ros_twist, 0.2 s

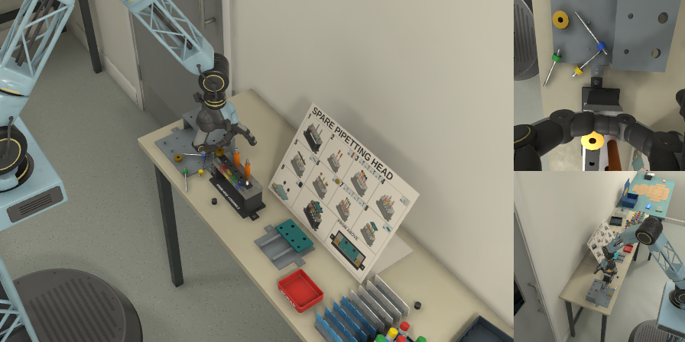R 626 -123 115, 0 -1 -100, 100 1 0, 0, tips 0 -16 156, 30 102 173, 0 2 156, -30 102 173. Base. Camera -87 -1351 1509, 39 57 -72, 82 -57 0

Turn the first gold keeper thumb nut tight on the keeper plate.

twist: {linear: {x: 0.091, y: 0.006, z: 0.002}, angular: {x: 0.00, y: 0.00, z: 0.00}}
gripper: {position: 0.000}
thumb: {thumb_x: 0.000, thumb_y: 0.009, thumb_z: -0.004}
index: {index_x: 0.000, index_y: -0.022, index_z: 0.009}
middle: {middle_x: 0.000, middle_y: -0.011, middle_z: -0.008}
ring: {ring_x: 0.000, ring_y: -0.020, ring_z: 0.008}
cmd_vel: {linear: {x: 0.000, y: 0.000}, angular: {z: 0.00}}
